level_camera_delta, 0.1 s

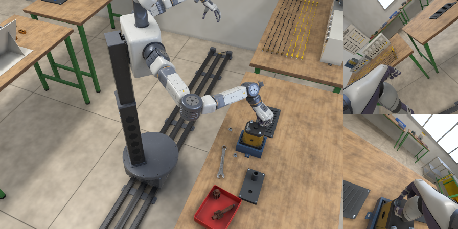R 436 1192 1044, -1 100 0, 79 1 -61, 9, tips 15 30 124, 16 63 125, 6 45 62, -10 42 56, -22 41 51. L 254 1154 2054, 0 100 0, -92 0 39, 96, tips 15 10 123, 21 -103 125, 4 -104 126, -13 -104 122, -29 -103 103. Base. Camera 1372, -2 73 69, 100 3 0

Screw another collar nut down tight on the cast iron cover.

R500500501501446499501t500499500i500500500m500500500r500500500l501499501 L500500500500500500500t500500500i500500500m500500500r500500500l500500500 B500500500
